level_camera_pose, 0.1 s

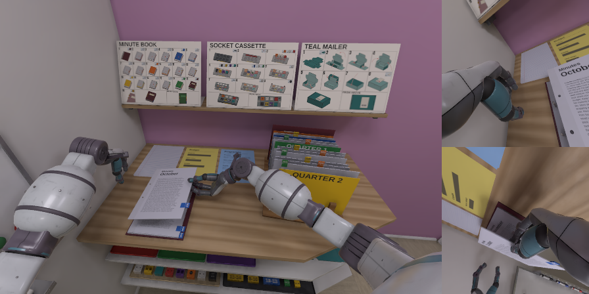R -128 619 640, -99 -6 9, -7 100 -7, 0, tips 21 50 153, 34 67 154, 8 68 154. L -430 578 649, -1 100 6, 25 6 -97, 52, tips 21 -22 153, 30 -94 154, 6 -95 154. Base. Head -26 34. Camera 735, 0 56 83, 100 0 0
R468655410401494509493600493000t500500500i500500500m500500500 L392644412499600506525506403052t500500500i500500500m500500500 B500500500 E500500

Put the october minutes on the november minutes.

R465658410401492510491599495000t504527488i498490496m499487494 L392645412499600506525506403052
